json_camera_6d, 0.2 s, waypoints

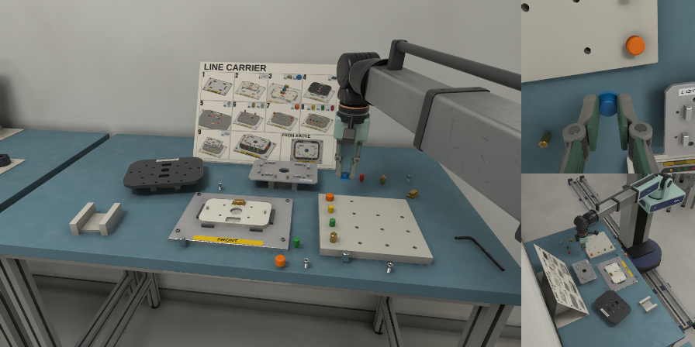R 200 -8 781, 1 89 47, -97 -11 23, 16. Base. Camera 1279, 0 -89 -46
{"arm": {"position": [0.200, -0.008, 0.781], "rotation": [-0.251, 0.452, -0.856, -0.968, -0.109, 0.226], "gripper": 0.016}, "base": [0.000, 0.000, 0.000]}

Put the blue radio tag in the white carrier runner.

{"arm": {"position": [0.134, 0.004, 0.758], "rotation": [-0.251, 0.444, -0.860, -0.968, -0.112, 0.224], "gripper": 0.008}, "base": [0.000, 0.000, 0.000]}
